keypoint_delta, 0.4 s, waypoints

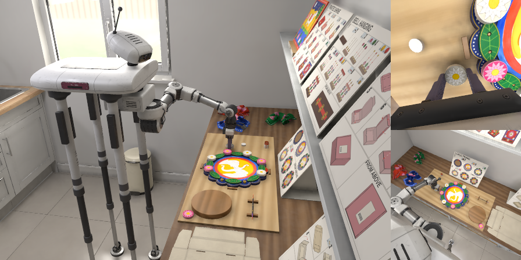R 193 959 1799, 0 100 0, -18 0 -98, 49. Base. Camera 1005, -1 43 90, 100 2 0

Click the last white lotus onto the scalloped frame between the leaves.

R485473421498499491501499510 B500500500
